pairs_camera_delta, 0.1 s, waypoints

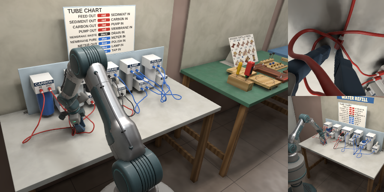R -353 172 1258, 8 67 73, -13 -72 68, 17. Base. Camera 796, 6 -87 -49

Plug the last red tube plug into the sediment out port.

position x=+0 y=+0 z=+0 rotation rx=+0.4 ry=-0.1 rz=-0.3 grip=+1 | base forward=+0 left=+0 turn_left=+0.0
